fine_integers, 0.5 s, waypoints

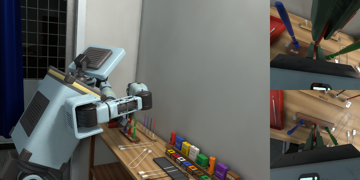R 526 34 146, 0 0 -100, 38 -93 0, 12. L 528 35 76, 83 4 -56, 4 -100 -1, 9. Base. Camera -399 -1254 678, 58 79 -21, 82 -57 9
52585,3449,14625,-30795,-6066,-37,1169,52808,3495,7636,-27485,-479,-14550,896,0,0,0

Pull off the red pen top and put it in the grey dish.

52585,3449,16625,-30842,-5940,-110,0,52886,3524,7670,-27507,-450,-14589,0,8,-24,1
